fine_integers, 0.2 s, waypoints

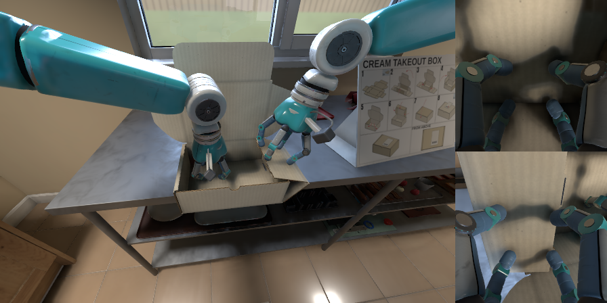R 433 -162 95, 5 25 -97, 71 67 21, 63, tips 0 -42 123, 35 0 123, 0 34 123, -34 0 123. L 465 -4 18, 17 -1 -99, -69 71 -12, 55, tips 0 33 122, 34 0 122, 0 -35 123, -35 0 123. Base. Head -7 39. Camera 161 -11 326, 77 -10 -63, -13 -99 0
43322,-16179,9519,-11832,-28239,-3935,6313,0,-4210,12319,3455,0,12284,0,3444,12297,-3443,0,12304,46478,-388,1827,-11279,27605,-1061,5458,0,3271,12180,3381,0,12188,0,-3527,12285,-3464,0,12272,0,0,0,-1276,6799

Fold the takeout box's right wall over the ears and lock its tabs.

43098,-16352,9319,-12041,-28404,-3177,5760,0,-4010,12319,2955,0,12184,0,2844,12197,-2843,0,12204,46503,-189,627,-11234,27421,-964,5747,0,3508,12347,3529,0,12328,0,-3553,12284,-3475,0,12266,-1,8,-12,-1341,6762
